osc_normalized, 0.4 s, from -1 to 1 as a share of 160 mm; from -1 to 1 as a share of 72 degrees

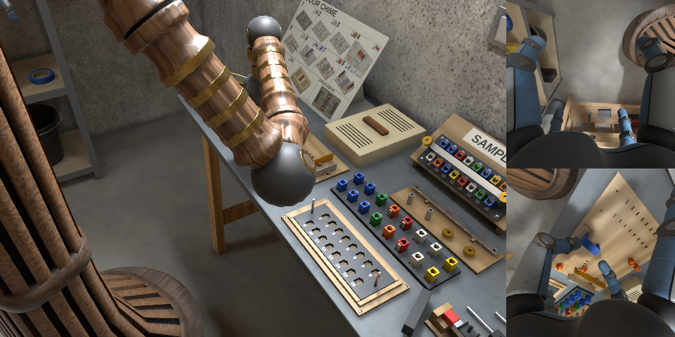R 484 -265 85, -1 -2 -100, 85 -53 0, 53, tips 0 -36 179, 146 0 158, 0 36 179, -146 0 157. L 293 654 277, 0 0 -100, 39 -92 0, 195, tips 0 110 179, 110 0 179, 0 -110 179, -110 0 179. Base. Camera -300 -780 788, 61 43 -66, 57 -82 0

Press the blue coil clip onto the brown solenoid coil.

[-0.007, 0.004, -0.119, -0.001, 0.000, -0.006, 0.46, 0.000, 0.000, 0.000, 0.000, 0.000, 0.000, 0.000, 0.000, 0.000, 0.000, 0.000, 0.000, -0.001, 0.002, -0.001, 0.000, 0.000, 0.000, -1.00, 0.000, 0.000, 0.000, 0.000, 0.000, 0.000, 0.000, 0.000, 0.000, 0.000, 0.000, 0.000, 0.000, 0.000, 0.000]
